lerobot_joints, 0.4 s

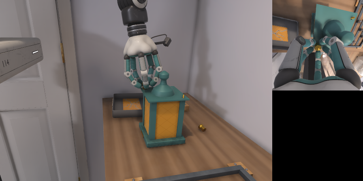R joints -13 20 126 -21 30 168, 503 61 175, 14 -15 -98, -73 -68 0, 28, tips 0 -22 146, 22 -7 147, 15 17 147, -12 19 146, -20 -6 146. Torso joints 768. Base. Camera 369 -463 342, 19 92 -34, 98 -19 1
{"j1.pos": -13.4, "j2.pos": 19.9, "j3.pos": 125.8, "j4.pos": -21.1, "j5.pos": 29.7, "j6.pos": 168.2, "grip.pos": 18, "thumb_x.pos": 0.0, "thumb_y.pos": -22.0, "thumb_z.pos": 145.8, "index_x.pos": 21.7, "index_y.pos": -7.5, "index_z.pos": 146.9, "middle_x.pos": 14.7, "middle_y.pos": 17.4, "middle_z.pos": 146.7, "ring_x.pos": -11.5, "ring_y.pos": 18.6, "ring_z.pos": 145.8, "little_x.pos": -20.2, "little_y.pos": -6.1, "little_z.pos": 145.6, "t1.pos": 767.9, "forward.pos": 0.0, "left.pos": 0.0, "turn_left.pos": 0.0}

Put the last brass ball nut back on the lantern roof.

{"j1.pos": -13.6, "j2.pos": 18.8, "j3.pos": 126.1, "j4.pos": -20.6, "j5.pos": 30.4, "j6.pos": 167.8, "grip.pos": 20, "thumb_x.pos": 0.0, "thumb_y.pos": -23.6, "thumb_z.pos": 146.9, "index_x.pos": 23.0, "index_y.pos": -7.8, "index_z.pos": 147.1, "middle_x.pos": 14.3, "middle_y.pos": 19.1, "middle_z.pos": 146.7, "ring_x.pos": -14.3, "ring_y.pos": 19.7, "ring_z.pos": 146.5, "little_x.pos": -22.3, "little_y.pos": -7.1, "little_z.pos": 146.6, "t1.pos": 767.9, "forward.pos": 0.0, "left.pos": 0.0, "turn_left.pos": 0.0}
